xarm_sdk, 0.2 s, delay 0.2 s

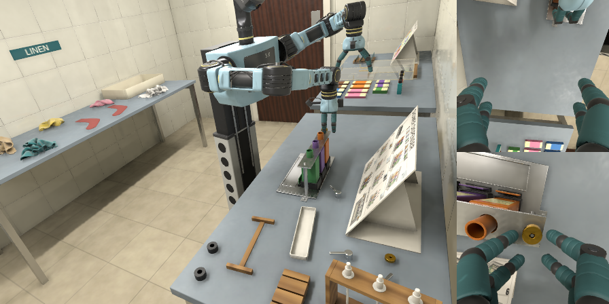R 366 96 151, 0 0 -100, -43 90 0, 35, tips 19 -26 131, 19 25 131, -19 20 130, -19 -19 129. L 378 279 347, 0 0 -100, -93 -36 0, 112, tips 19 66 131, 19 -67 131, -19 -66 131, -19 66 131. Base. Camera 911 -934 686, -68 57 -46, 70 69 -17
right.set_servo_cartesian([366.3, 95.6, 150.8, -179.9, -0.1, -154.4])
right.set_gripper_position(264)
right.move_thumb(18.5, -26.0, 131.0)
right.move_index(18.6, 24.9, 131.0)
right.move_middle(-18.6, 19.6, 129.6)
right.move_ring(-18.6, -19.3, 129.5)
left.set_servo_cartesian([377.9, 278.7, 347.5, -179.8, 0.1, -69.0])
left.set_gripper_position(850)
left.move_thumb(18.6, 66.2, 131.1)
left.move_index(18.6, -66.6, 130.6)
left.move_middle(-18.6, -65.9, 130.7)
left.move_ring(-18.6, 65.8, 131.0)
base.move(0.0, 0.0, 0.0)

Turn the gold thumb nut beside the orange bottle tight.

right.set_servo_cartesian([359.9, 101.9, 150.3, -179.9, -0.1, -127.0])
right.set_gripper_position(252)
right.move_thumb(18.5, -24.0, 131.0)
right.move_index(18.6, 24.9, 130.9)
right.move_middle(-18.6, 24.7, 131.2)
right.move_ring(-18.6, -24.3, 130.4)
left.set_servo_cartesian([378.1, 278.4, 347.5, -179.8, 0.1, -69.0])
left.set_gripper_position(847)
left.move_thumb(18.6, 66.2, 130.7)
left.move_index(18.6, -66.5, 130.6)
left.move_middle(-18.6, -65.8, 130.8)
left.move_ring(-18.6, 65.1, 131.3)
base.move(0.0, -0.1, 0.0)
